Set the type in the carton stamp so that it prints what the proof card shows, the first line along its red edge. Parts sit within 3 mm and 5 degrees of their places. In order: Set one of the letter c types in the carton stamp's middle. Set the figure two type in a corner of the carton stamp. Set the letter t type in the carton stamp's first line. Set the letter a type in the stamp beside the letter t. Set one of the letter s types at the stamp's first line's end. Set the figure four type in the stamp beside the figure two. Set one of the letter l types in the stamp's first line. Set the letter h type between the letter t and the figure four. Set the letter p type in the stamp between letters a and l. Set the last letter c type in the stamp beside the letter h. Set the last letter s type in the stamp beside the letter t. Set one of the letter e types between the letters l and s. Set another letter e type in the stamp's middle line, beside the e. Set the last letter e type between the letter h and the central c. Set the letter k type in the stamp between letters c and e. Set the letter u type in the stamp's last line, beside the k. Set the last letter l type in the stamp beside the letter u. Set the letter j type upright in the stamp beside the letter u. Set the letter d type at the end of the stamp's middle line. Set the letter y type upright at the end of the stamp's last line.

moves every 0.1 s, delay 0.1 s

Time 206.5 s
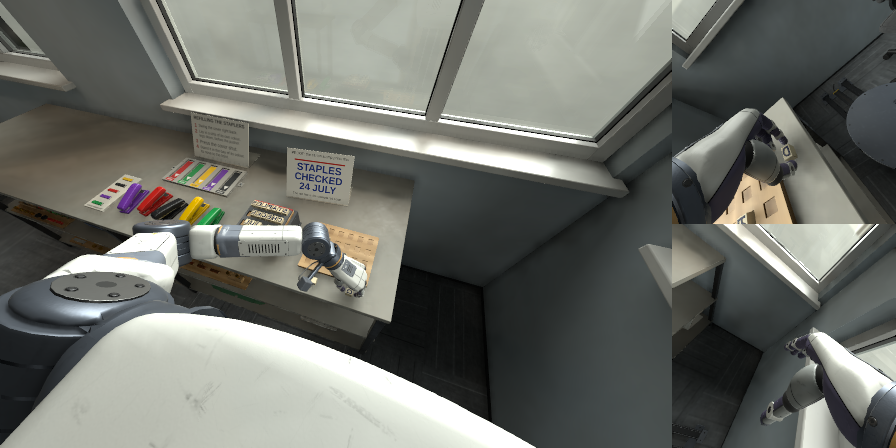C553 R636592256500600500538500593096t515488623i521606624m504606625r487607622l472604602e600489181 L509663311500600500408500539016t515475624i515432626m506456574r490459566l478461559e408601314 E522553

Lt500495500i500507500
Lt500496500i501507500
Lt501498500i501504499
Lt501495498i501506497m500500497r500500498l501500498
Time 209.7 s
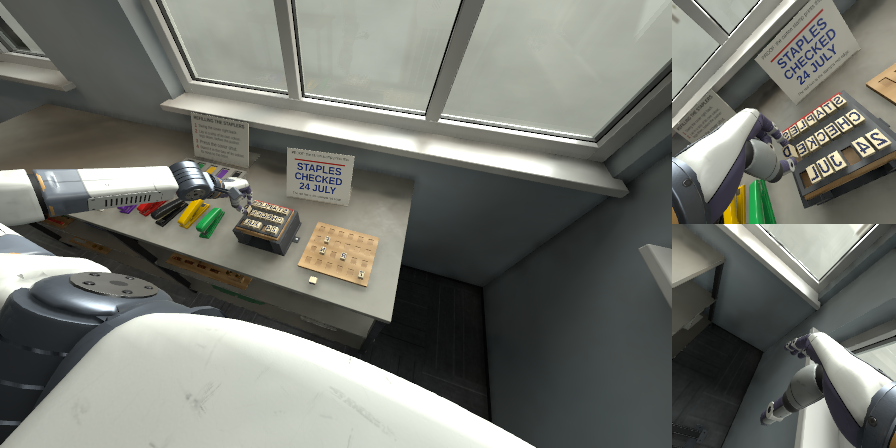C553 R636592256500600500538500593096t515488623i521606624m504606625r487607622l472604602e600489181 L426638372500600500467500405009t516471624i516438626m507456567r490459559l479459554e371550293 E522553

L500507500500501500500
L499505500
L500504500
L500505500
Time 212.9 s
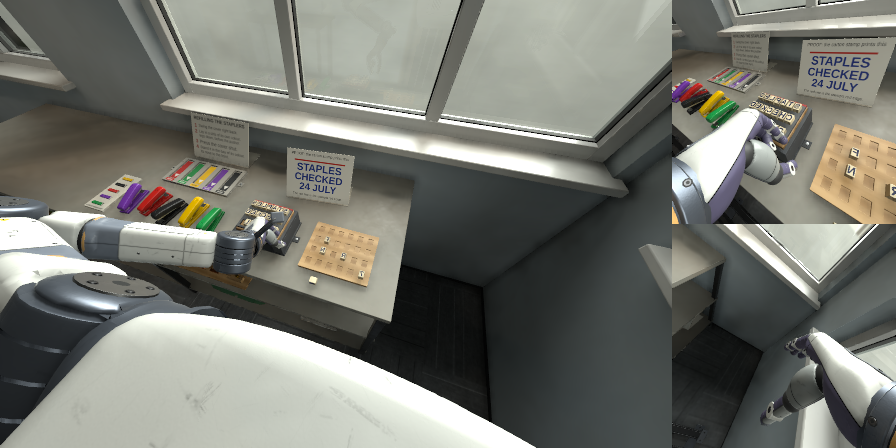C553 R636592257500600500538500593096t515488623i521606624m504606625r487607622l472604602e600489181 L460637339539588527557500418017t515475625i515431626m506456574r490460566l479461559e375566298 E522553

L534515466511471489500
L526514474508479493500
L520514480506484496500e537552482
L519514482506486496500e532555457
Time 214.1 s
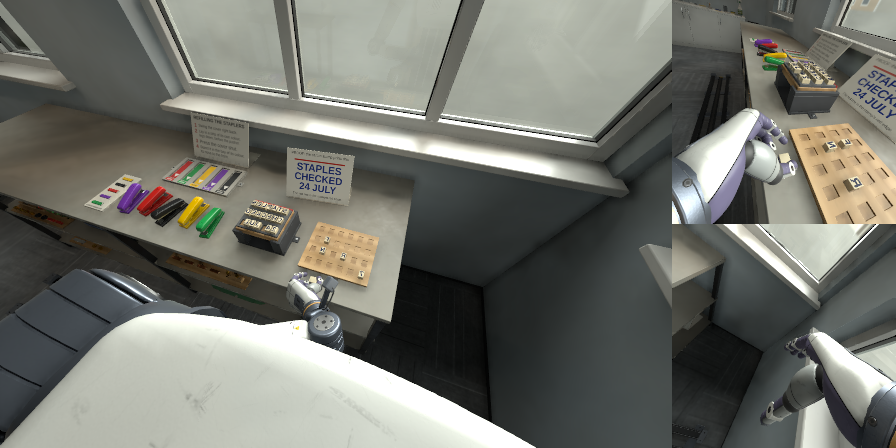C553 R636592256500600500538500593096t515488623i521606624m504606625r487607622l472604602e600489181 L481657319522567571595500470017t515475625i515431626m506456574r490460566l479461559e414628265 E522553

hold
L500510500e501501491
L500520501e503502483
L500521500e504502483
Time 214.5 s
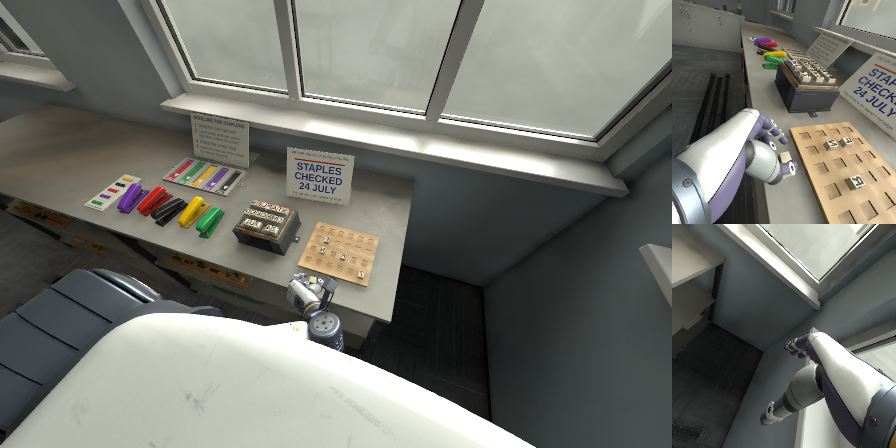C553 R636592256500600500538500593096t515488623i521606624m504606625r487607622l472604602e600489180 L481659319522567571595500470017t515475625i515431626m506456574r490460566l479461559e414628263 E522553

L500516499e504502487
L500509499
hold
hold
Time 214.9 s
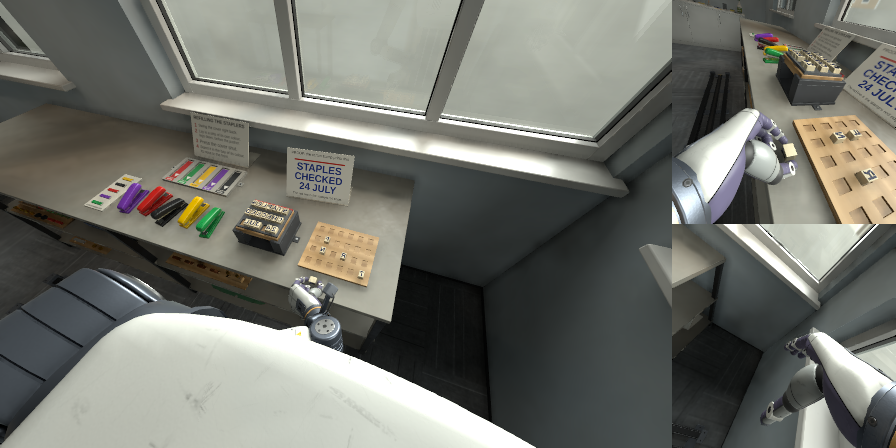C553 R636592257500600500538500593096t515488623i521606624m504606625r487607622l472604602e600489181 L481665319523567571595500470017t515475625i515431626m506456574r490460566l479461559e416629258 E522553

Lt500494500i500506500
hold
Lt500494500i500506500
Lt500495500i501506500
Lt500496499i501505499m500500499r500500499
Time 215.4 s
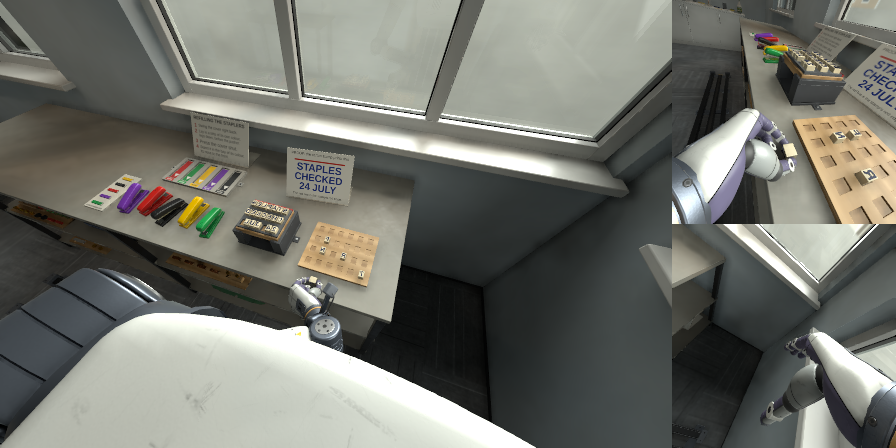C553 R636592257500600500538500593096t515488623i521606624m504606625r487607622l472604602e600489181 L481665319523567571595500470010t515471625i515436626m506456574r490460566l479461559e416629258 E522553

Lt500496498i501505498m500500497r500500497l500500498
L500499501
L500491503498502501500m500500497r500500497l500500497e499499496
L499482509494505502500m500500497r500499498e497498492
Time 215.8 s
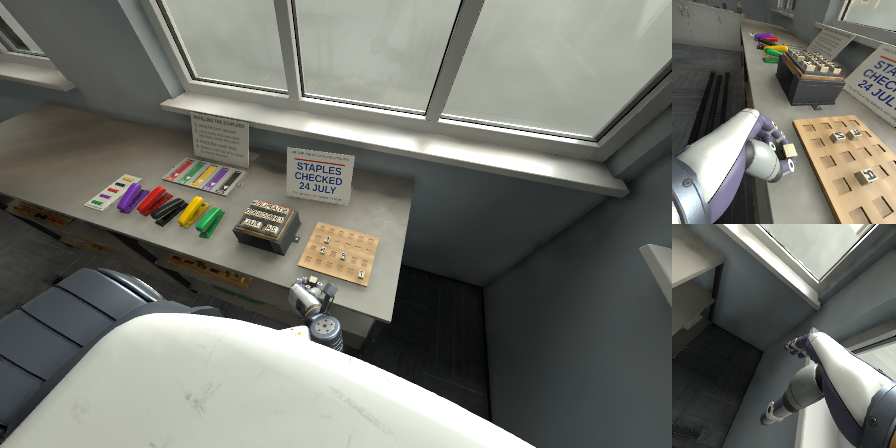C553 R636592256500600500538500593096t515488623i521606624m504606625r487607622l472604602e600489181 L481664319523567571595500469009t515471624i516437625m507456571r490460563l479461558e416629258 E522553

L497479524486512506500e494497499
L494480540479520510500r500499499l500499499e490495523
L494483551476525514500e488492548
L495489552475527517500e492489561
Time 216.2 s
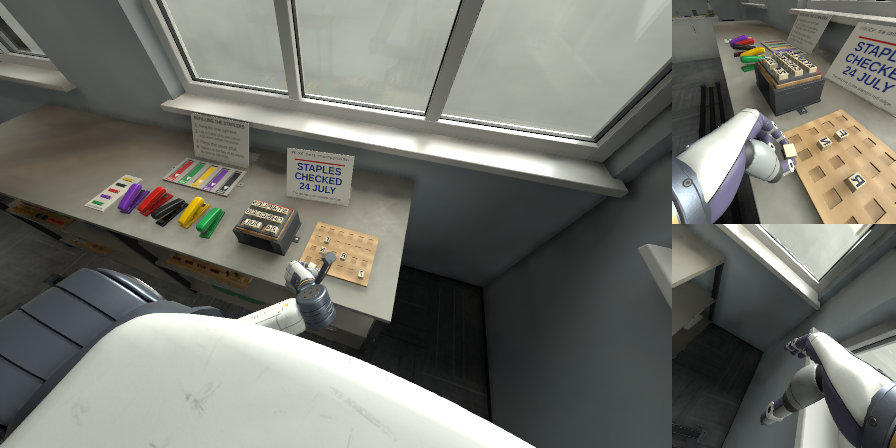C553 R636592257500600500538500593096t515488623i521606624m504606625r487607622l472604602e600489181 L479657330527583549587501450009t515471624i516437625m507456569r490459561l478460556e413628260 E522553

L497493550475528520500e499487564
L498496547476529523500e506484563
L499497544479529525500e511482559
L499499544482528527500e516481555
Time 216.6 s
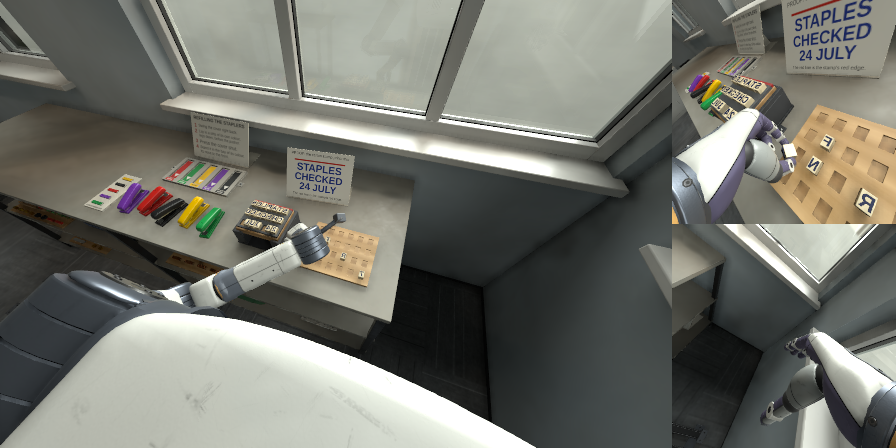C553 R636592256500600500538500593096t515488623i521606624m504606625r487607622l472604602e600489181 L478655349511599509560501420009t515471624i516437625m507456569r490459561l478460555e413623285 E522553

L499501543486528529500t501494499m500500499r500500499l501500499e519480550
L499502544488529530500i500505499m500500498
L500505544492528531500r499500498
L500508545495528531500l500500499
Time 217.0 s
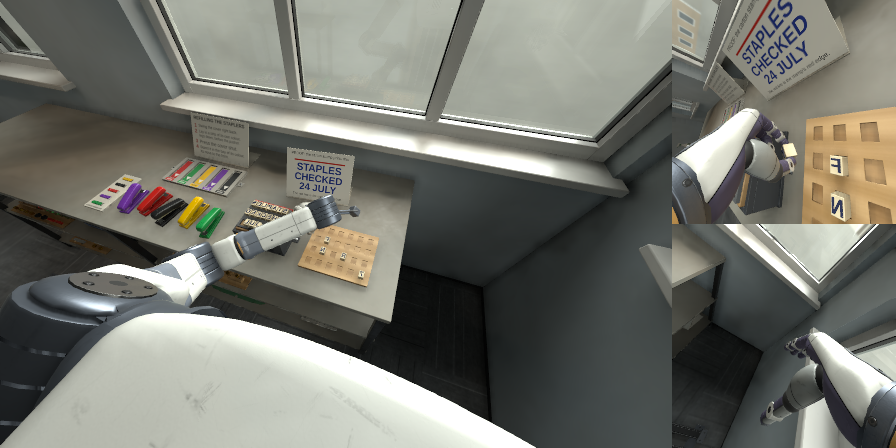C553 R636592256500600500538500593096t515488623i521606624m504606625r487607622l472604602e600489181 L476655364475596493529500404009t515470624i515437625m507456568r490459560l479460555e420614306 E522553

L499513541498525528500m500500499
L498518535500521523500
L499520521501514514500
L500518509501507507500
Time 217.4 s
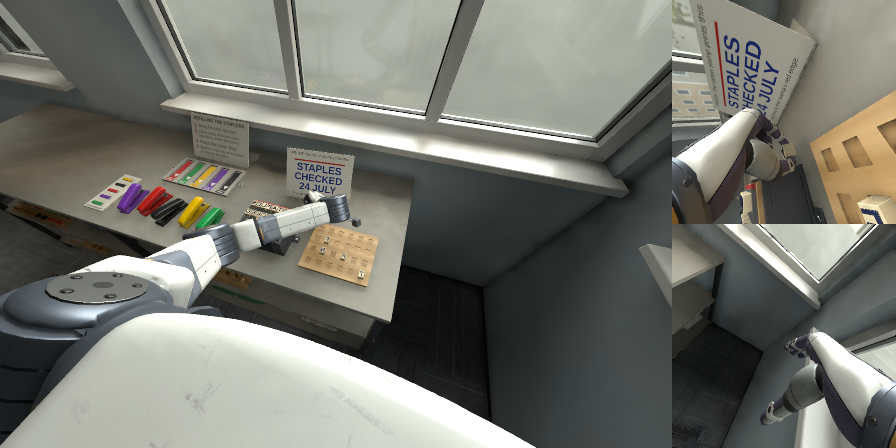C553 R636592256500600500538500593096t515488623i521606624m504606625r487607622l472604602e600489181 L474660382438578503494500400009t515470624i515437626m507456567r490459559l478460554e429609317 E522553

L501512501
L501506499501501500500t501496499i501504499
Lm500500501r500500501
Ll500500501
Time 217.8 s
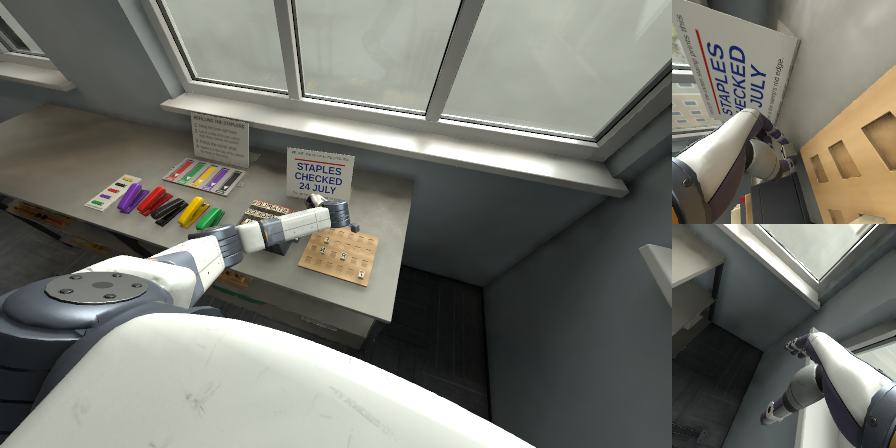C553 R636592257500600500538500593096t515488623i521606624m504606625r487607622l472604602e600489181 L474664384433574508488500401009t516470624i515437626m507456566r490459559l478460554e431610317 E522553

Lt500496499
hold
hold
L499501499
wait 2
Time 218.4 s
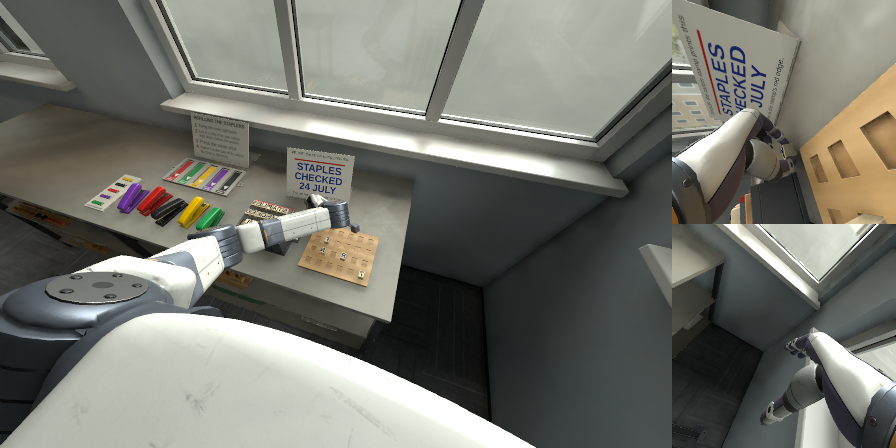C553 R636592257500600500538500593096t515488623i521606624m504606625r487607622l472604602e600489181 L474664384434574509488500401009t515470624i516437626m507456567r490459560l478460555e431610317 E522553

hold
L500500500t500498500i500502500
Lt500501500i500501500
Lt500502500i500498500
Lt500504500i500496500
Lt500504500i500496500
Lt500502500i500496500m500500502r500500502l500500501
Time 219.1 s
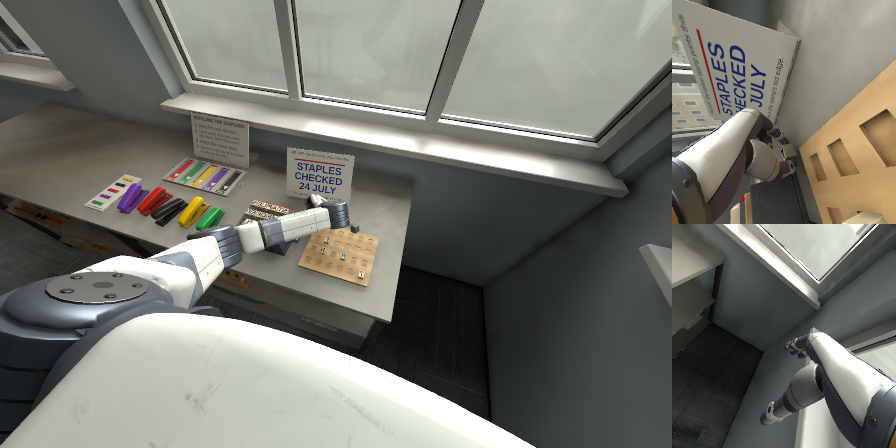C553 R636592256500600500538500593096t515488623i521606624m504606625r487607622l472604602e600489181 L474665384434574508488500401014t515473624i515434626m507456567r490459560l478460555e431610317 E522553

Lt500501500r500501503l501501502
Lm499499503r500501504l501501503
Li499500500m499500502l501501503
L500499500m500500502r500500502
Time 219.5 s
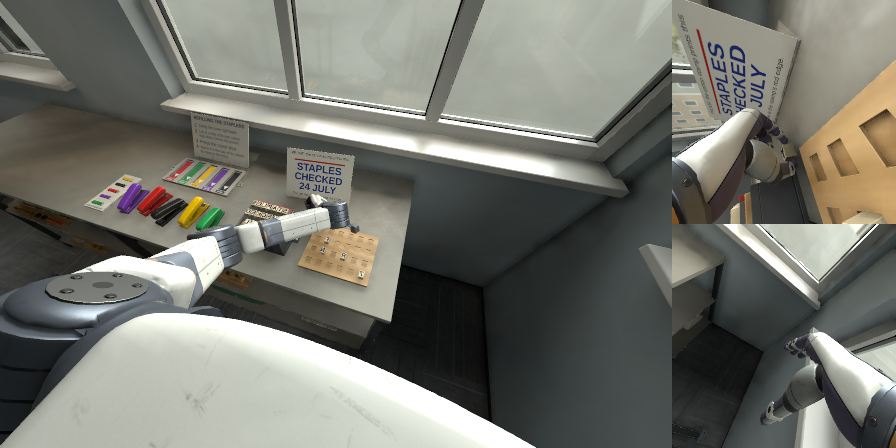C553 R636592256500600500538500593096t515488623i521606624m504606625r487607622l472604602e600489181 L474665384434574508488500401017t515475624i516430626m506456570r490460564l479461557e431610317 E522553

L500493500m500500502r500500502l500500502
L500484500m500500502
L499480501499500495500m500500502
L498482501498500486500m500500502e477491500
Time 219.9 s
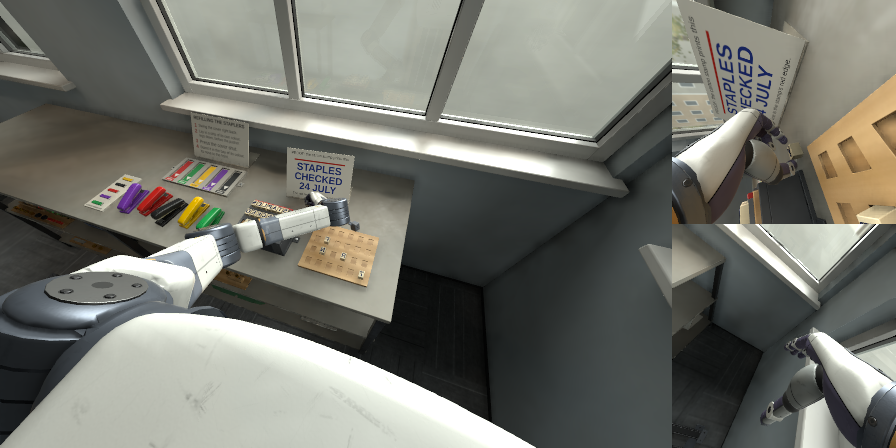C553 R636592256500600500538500593096t515488623i521606624m504606625r487607622l472604602e600489181 L474660384434575508488500401017t515475624i515430626m506456572r490460566l478461560e430609317 E522553

L495484501497500475500
L493484501495501465500m500500501
L492485501495501462500
L492489501495500464500
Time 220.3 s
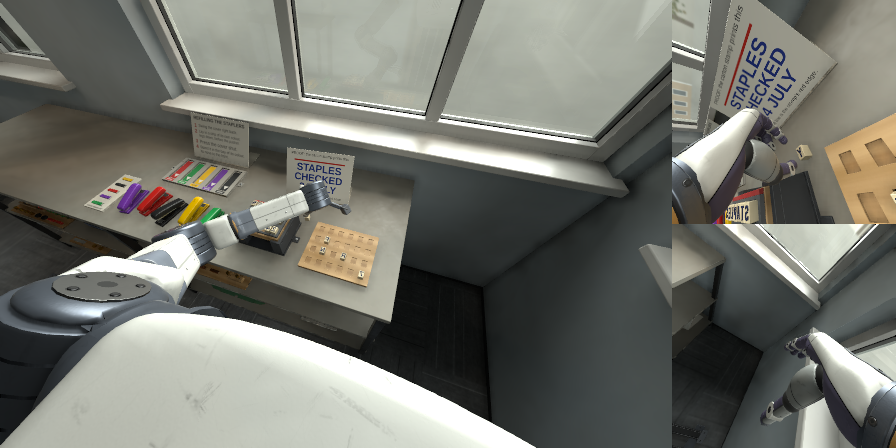C553 R636592256500600500538500593096t515488623i521606624m504606625r487607622l472604602e600489180 L473654384467594504487500401017t515475624i515430626m506456574r490460566l478461560e417605315 E522553

L494496501496500472500
L496505501498500484500
L499508500500500493500
L500506500
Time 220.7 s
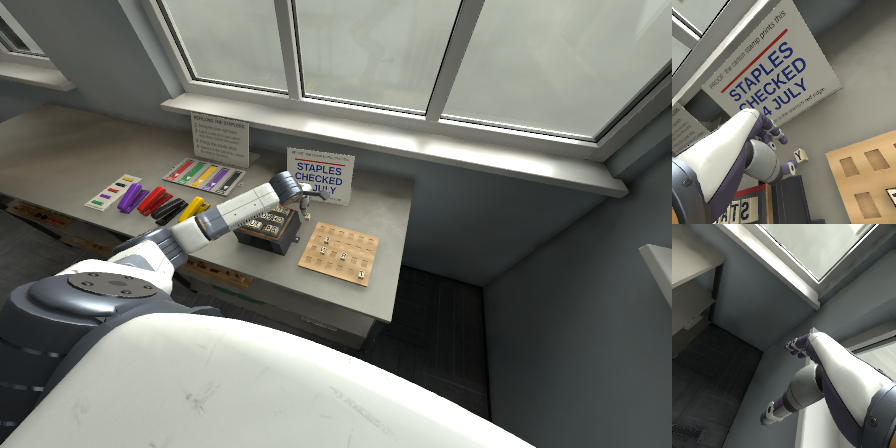C553 R636592257500600500538500593096t515488623i521606624m504606625r487607622l472604602e600489181 L472654384499600500487500401017t515475624i515430626m506456574r490460566l478461560e404603308 E522553

hold
hold
hold
L500510499
L501520499e503504499
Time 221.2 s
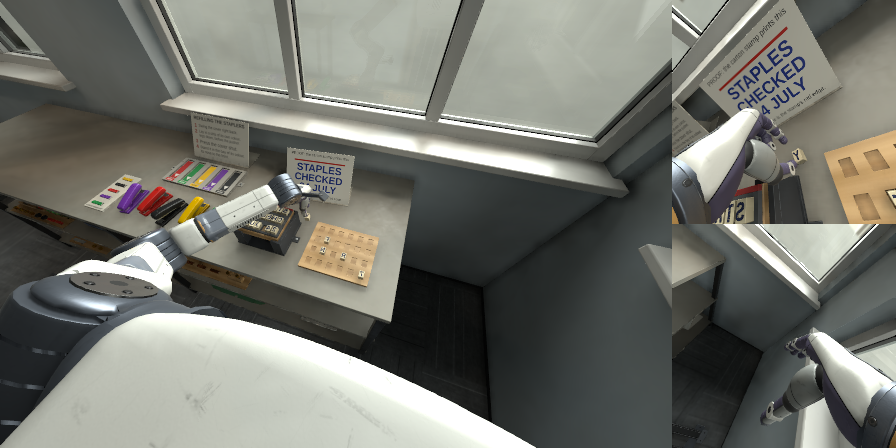C553 R636592257500600500538500593096t515488623i521606624m504606625r487607622l472604602e600489181 L472655384500600500487500401017t515475624i515430626m506456574r490460566l478461560e403603307 E522553

L500522499499499500500
L500516500
L500509500500500500500
hold
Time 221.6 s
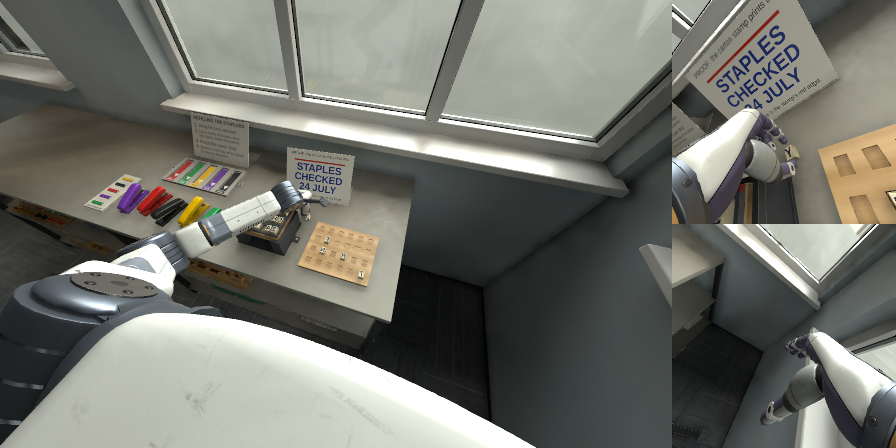C553 R636592256500600500538500593096t515488623i521606624m504606625r487607622l472604602e600489181 L472662384500600500488500401017t515475624i515431626m506456574r490460566l478461560e405605307 E522553

hold
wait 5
Lt500495500i500507500
hold
Lt500495500i501508499
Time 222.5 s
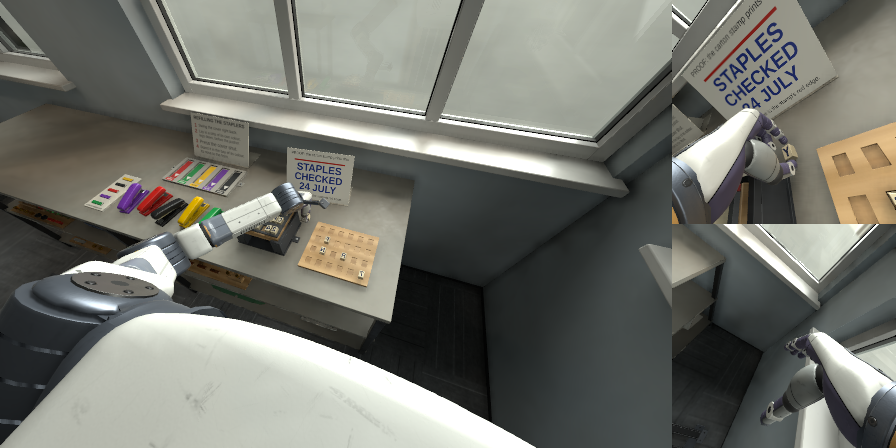C553 R636592256500600500538500593096t515488623i521606624m504606625r487607622l472604602e600489181 L472663384500600500487500401015t515474624i515432626m506456574r490460566l478461560e405605307 E522553

Lt500496500i501508500
Li501505499l501500499
Lt501494498i501507498m500500497r500500497l501500497
L499494500
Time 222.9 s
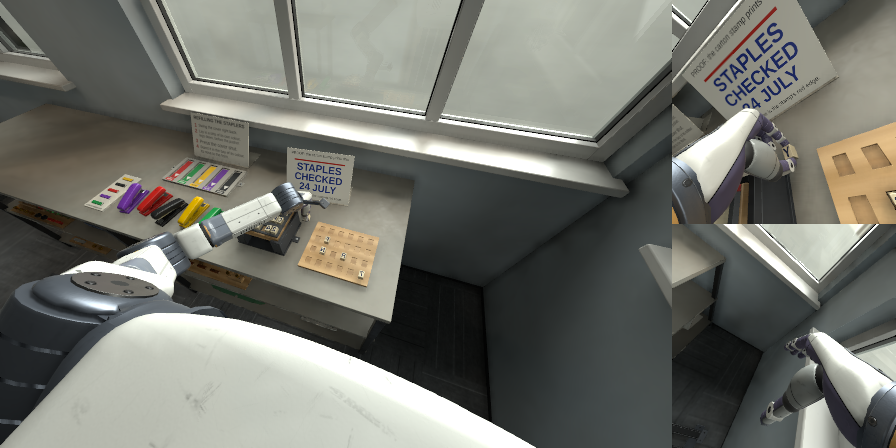C553 R636592257500600500538500593096t515488623i521606624m504606625r487607622l472604602e600489181 L472663384500600500487500401010t515472625i515438627m506456574r490460566l479461560e405605307 E522553

L499484500t501490498i501509498m500500497r500500497l501500497
L498469499500501500500t500491498m500500497r500500497l500500498
L495455497500502500500
L486445495500504500500m500500497r500499498l500499498
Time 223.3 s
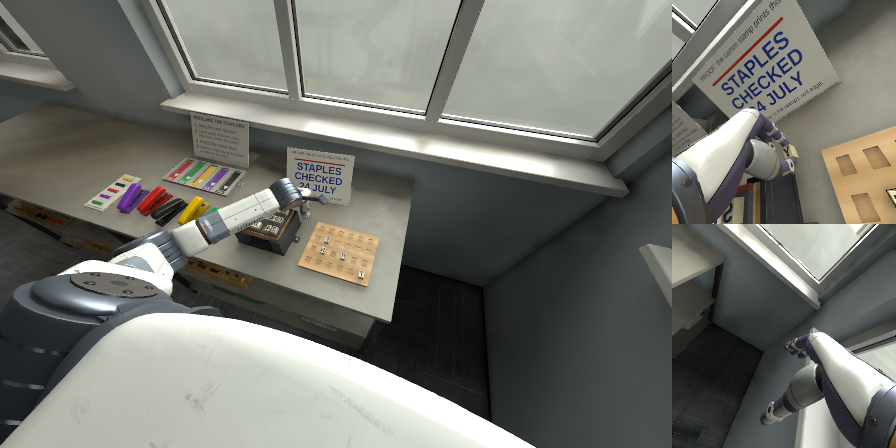C553 R636592256500600500538500593096t515488623i521606624m504606625r487607622l472604602e600489180 L472657384500600500487500401009t515471625i515438626m506456570r490460562l479461556e403603307 E522553

L477444490500505500500
L465450485500505500500
L455459481499505500500t501492498m500500498r500499499l500499499
L449471478499505500500e450433475
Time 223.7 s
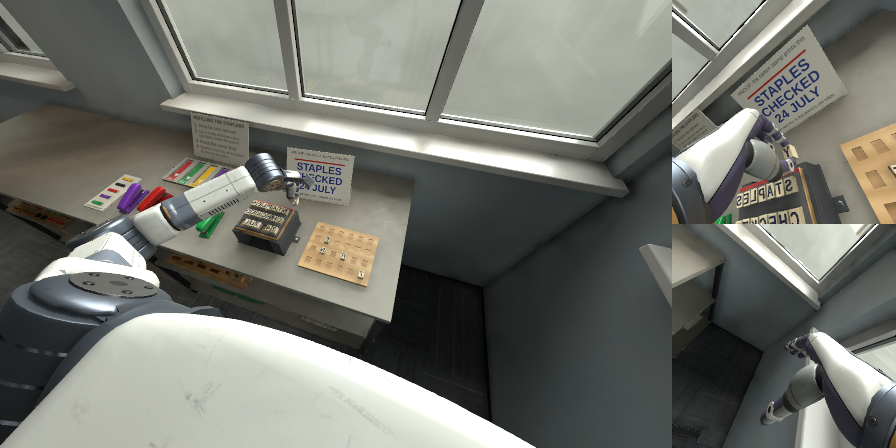C553 R636592256500600500538500593096t515488623i521606624m504606625r487607622l472604602e600489180 L463635380500600501481501402009t515471625i515438626m507456568r490459560l479460554e390590306 E522553

L448482477499505500500
L447489477500505500500
L448497478500505500500
L450504478499504500500
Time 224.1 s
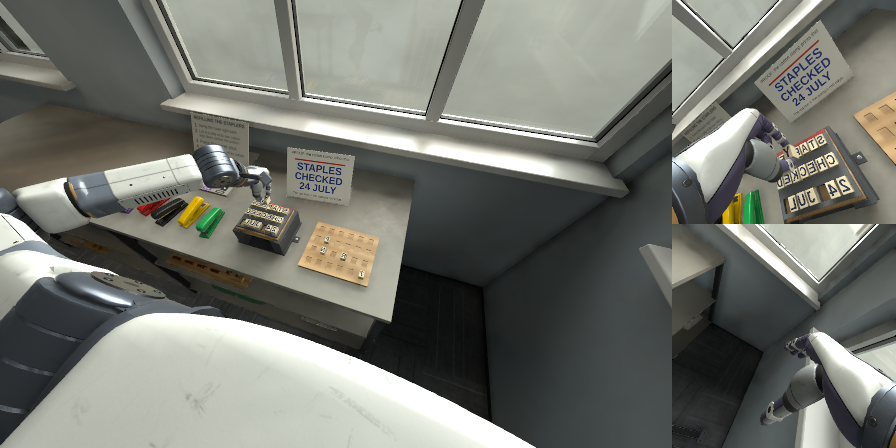C553 R636592257500600500538500593096t515488623i521606624m504606625r487607622l472604602e600489180 L441626371499600501474501403009t515471625i515439626m507456566r490459560l478459554e373558296 E522553

L457516482499503499500
L469524487499502499500
L483526493
L493521498500501500500
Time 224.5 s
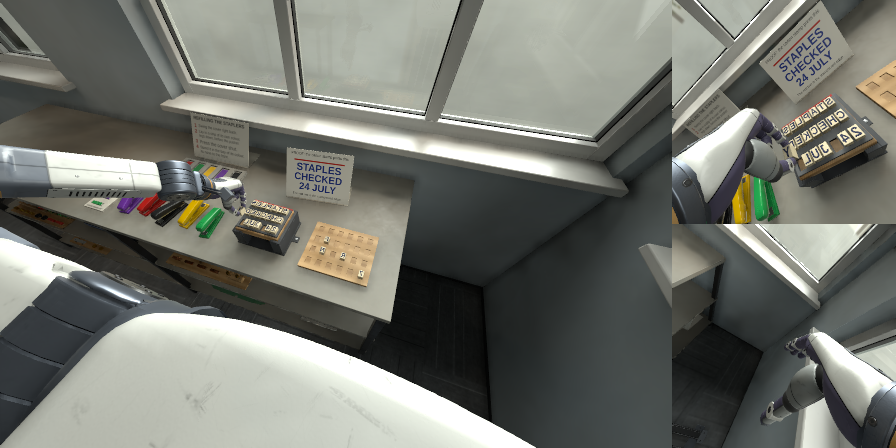C553 R636592257500600500538500593096t515488623i521606624m504606625r487607622l472604602e600489181 L424631364500600500469500405009t515471625i515439626m507456566r490459560l478459554e372533292 E522553

L498512500
hold
L501499500500500501500
hold
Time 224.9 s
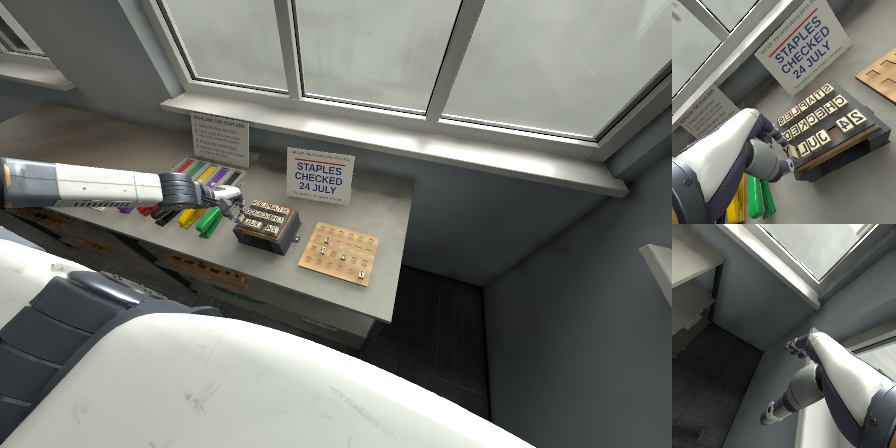C553 R636592256500600500538500593096t515488623i521606624m504606625r487607622l472604602e600489180 L422637363500600500469500405009t515471625i515439626m507456566r490459560l478459554e372536292 E522553

hold
L499505500500499500500
L500509500
L500510501500499499500
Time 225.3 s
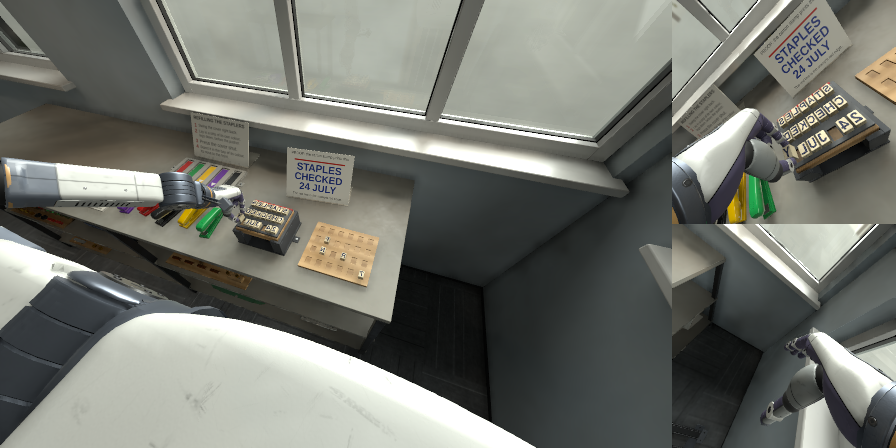C553 R636592256500600500538500593096t515488623i521606624m504606625r487607622l472604602e600489181 L422637363500600500469500405009t515471625i515439626m507456566r490459559l478459554e372537292 E522553

L500507501
L500505500t502491498r500499499
L500504500
L500505500
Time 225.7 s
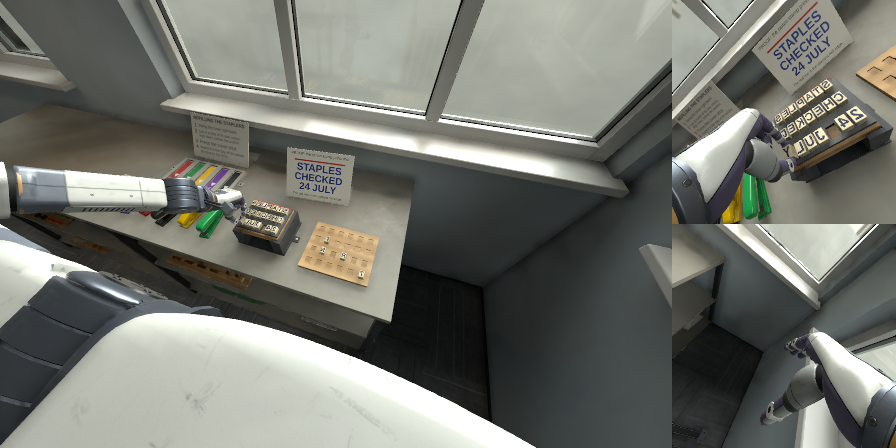C553 R636592256500600500538500593096t515488623i521606624m504606625r487607622l472604602e600489181 L423640363501600500470500405009t515471625i515439626m507456566r490458559l478459553e371540292 E522553

L500505500
L500504500
hold
hold
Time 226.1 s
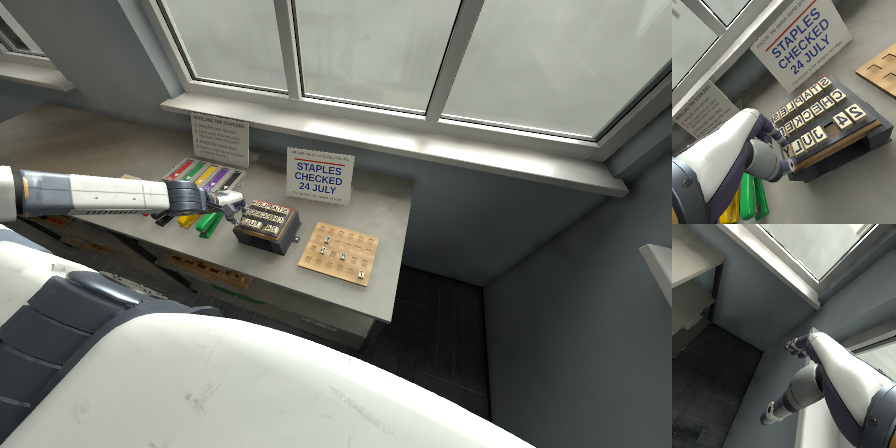C553 R636592256500600500538500593096t515488623i521606624m504606625r487607622l472604602e600489181 L423642363501600500470500405009t516471625i515439626m507456566r490458559l478459553e371542292 E522553

hold
L500500500t500496499i500504499
Lt500501500i500501500
L500499500t500502500i500498500
Lt500504500i499496500
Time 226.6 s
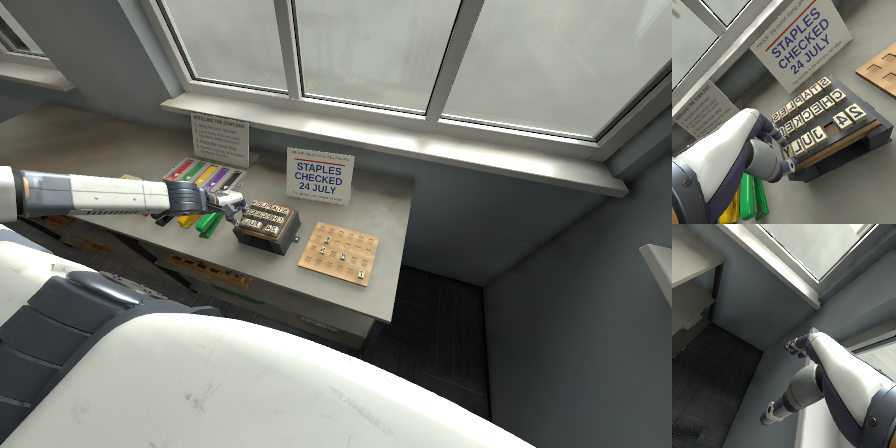C553 R636592256500600500538500593096t515488623i521606624m504606625r487607622l472604602e600489181 L423642363501600500470500405011t515473625i515438627m507456566r490458559l478459553e371542292 E522553

Lt500507500i499490499m500500502r500501502l500500501
Lt500504500i500493499m500502504r500501504l500501504
Lt500500499i500496499m500501504r500501505
Lm500501504r500501504l501501503
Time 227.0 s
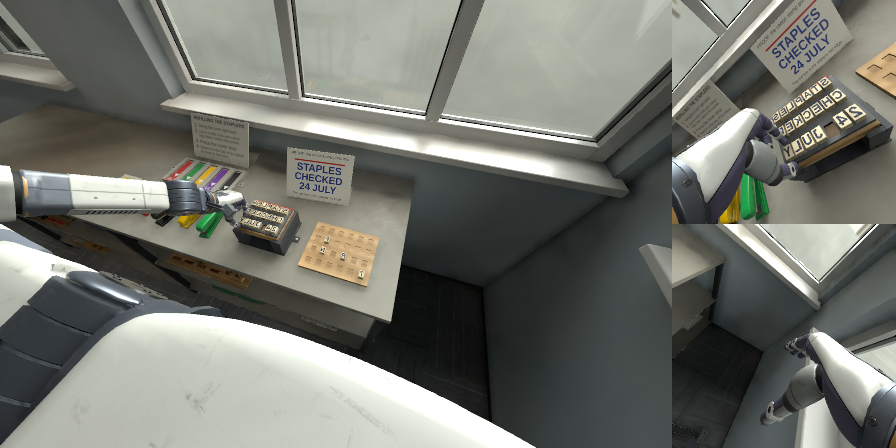C553 R636592257500600500538500593096t515488623i521606624m504606625r487607622l472604602e600489181 L423642363500600500470500405018t515478625i515432625m507457569r490459562l478460556e371542292 E522553

L500500500t500498500r500501503l501501503
L499500499m500500502l500500502
L499494498m500500502l500500501
L500483498
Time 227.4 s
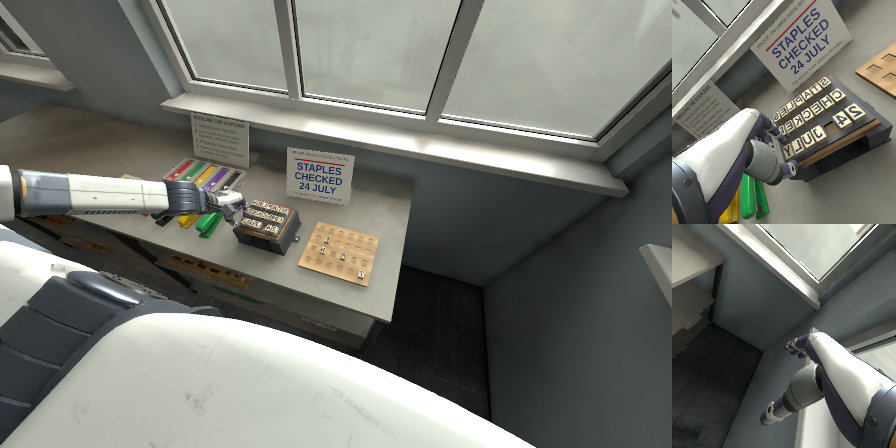C553 R636592256500600500538500593096t515488623i521606624m504606625r487607622l472604602e600489181 L422642363500600500470500405017t516476624i515431625m507457572r490460565l479461559e371541292 E522553

L502468500i500501500m499499502
L503453501
L503446502
L504448502
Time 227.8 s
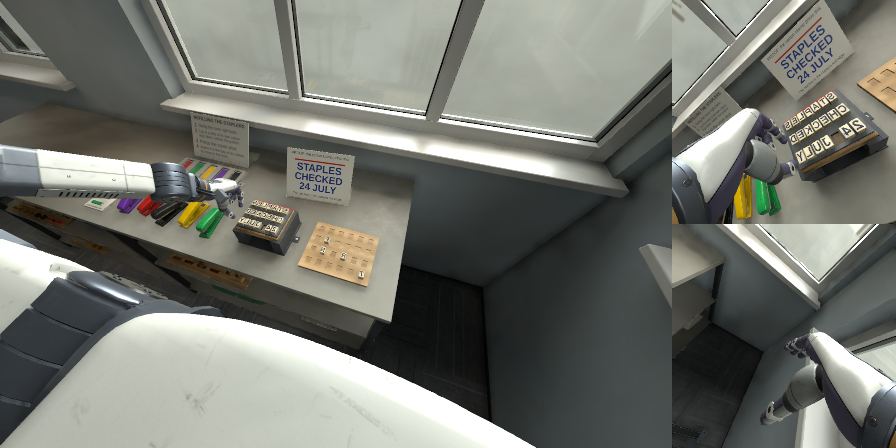C553 R636592256500600500538500593096t515488623i521606624m504606625r487607622l472604602e600489181 L423630363500600500470500405017t516475625i515430625m506457574r490460565l479461559e373530290 E522553

L503459502
L503471502r500500501
L501483502
hold
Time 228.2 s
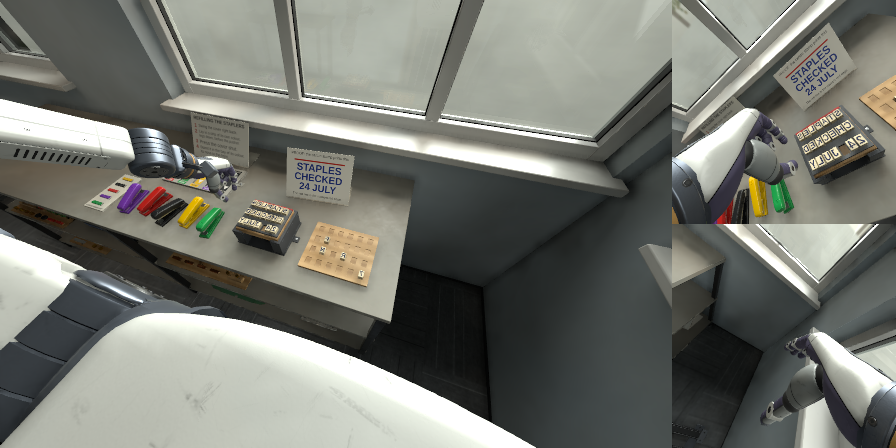C553 R636592257500600500538500593096t515488623i521606624m504606625r487607622l472604602e600489181 L424611364500600500470500405017t516475625i515430625m506457574r490460566l479461559e379511289 E522553

hold
hold
hold
hold
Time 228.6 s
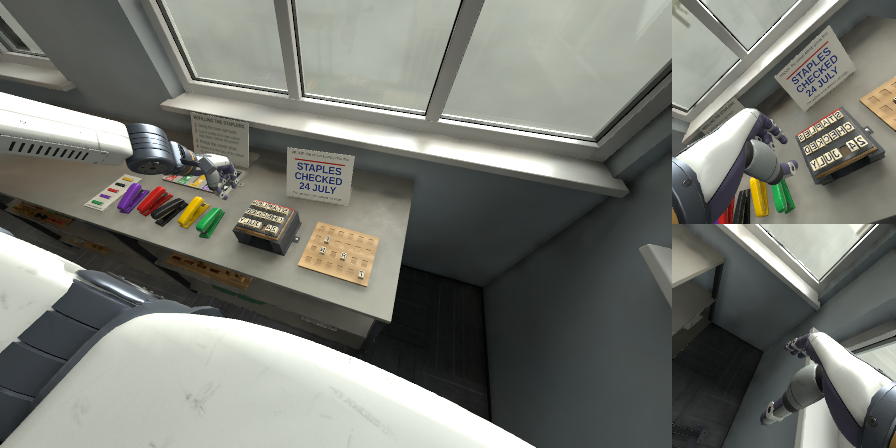C553 R636592256500600500538500593096t515488623i521606624m504606625r487607622l472604602e600489181 L424610364500600500470500405017t516475625i515430625m506457574r490460566l479461559e381509289 E522553

hold
hold
hold
hold
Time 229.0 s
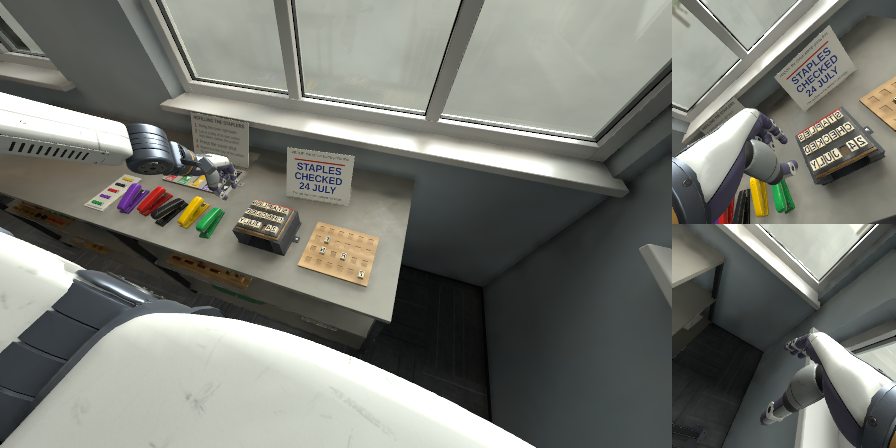C553 R636592256500600500538500593096t515488623i521606624m504606625r487607622l472604602e600489181 L424611364500600500470500405017t516475625i515430625m506457574r490460566l479461559e381509289 E522553

hold
hold
hold
hold
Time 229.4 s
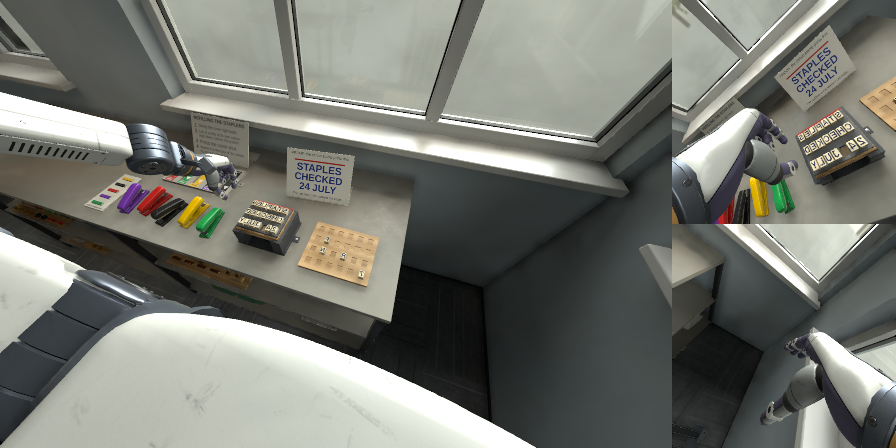C553 R636592256500600500538500593096t515488623i521606624m504606625r487607622l472604602e600489181 L424611364500600500470500405017t516475625i515430625m506457574r490460566l479461559e381509289 E522553

done
